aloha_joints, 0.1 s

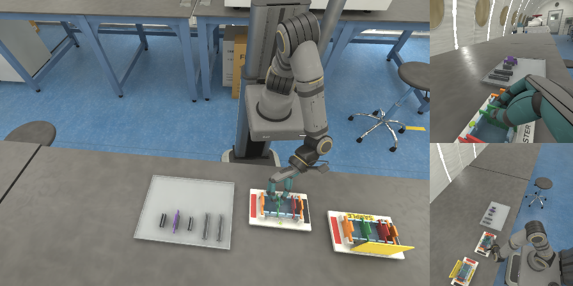R joints 26 24 39 136 75 -63 27, 473 -62 919, 74 -8 -67, -9 -100 3, 0, tips 13 34 104, 18 46 105, 4 46 104. Torso joints 541. Camera 723 -250 1576, -59 -1 -81, 2 100 -2
[0.460, 0.423, 0.689, 2.365, 1.304, -1.107, 0.477, 0.00, 0.013, 0.034, 0.104, 0.018, 0.046, 0.105, 0.004, 0.046, 0.104, 0.541]

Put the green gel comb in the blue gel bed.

[0.460, 0.423, 0.689, 2.365, 1.304, -1.106, 0.477, 0.00, 0.013, 0.033, 0.104, 0.018, 0.047, 0.105, 0.004, 0.047, 0.104, 0.541]
